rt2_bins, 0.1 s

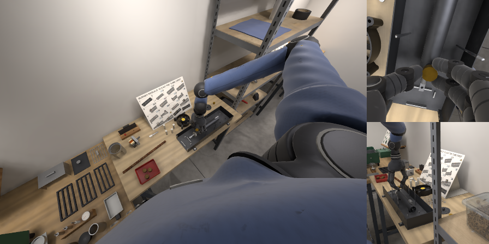R 528 -327 928, 0 -1 -100, -91 -41 1, 12, tips 0 -19 176, 15 16 177, -15 16 178. Base. Head -24 55. Camera 123 -38 1726, 52 -23 -82, -41 -91 0

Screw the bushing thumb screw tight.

0 128 127 128 128 127 92 255 128 128 128 128 128 128 128 128 128 128 128 128 128 128
